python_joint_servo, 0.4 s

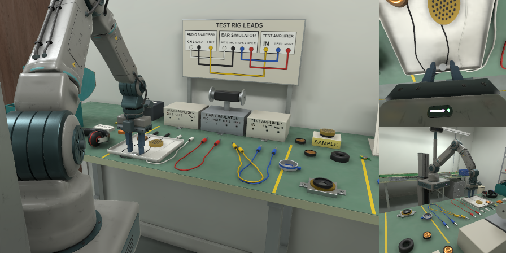R joints -9 43 -14 100 15 39 7, 590 -13 25, 0 0 -100, -34 -94 0, 35. Torso joints 543. Camera -397 -279 430, 95 8 -30, 8 -100 1
arm.servo_j([-0.159, 0.752, -0.249, 1.738, 0.263, 0.681, 0.119])
arm.gripper.move(0.035)
torso.move(0.543)

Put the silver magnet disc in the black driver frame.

arm.servo_j([-0.162, 0.748, -0.247, 1.751, 0.264, 0.672, 0.119])
